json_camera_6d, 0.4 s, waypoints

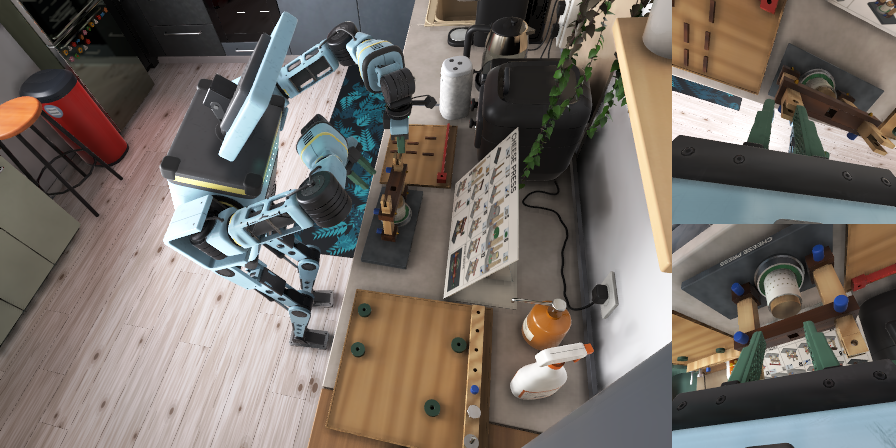R 94 -135 1241, 70 57 43, 41 -81 41, 46. L 191 -230 1221, 17 57 80, -10 82 -56, 24. Base. Camera 2028, -17 -56 -81
{"right": {"position": [0.094, -0.135, 1.241], "rotation": [-0.588, 0.110, 0.801, 0.412, -0.812, 0.414], "gripper": 0.046}, "left": {"position": [0.191, -0.230, 1.221], "rotation": [0.979, -0.015, -0.201, -0.102, 0.823, -0.559], "gripper": 0.024}, "base": [0.000, 0.000, 0.000]}

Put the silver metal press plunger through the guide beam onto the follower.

{"right": {"position": [0.076, -0.085, 1.213], "rotation": [-0.517, -0.176, 0.838, 0.639, -0.731, 0.240], "gripper": 0.046}, "left": {"position": [0.211, -0.241, 1.243], "rotation": [0.910, -0.403, 0.094, 0.378, 0.717, -0.585], "gripper": 0.024}, "base": [0.000, 0.000, 0.000]}
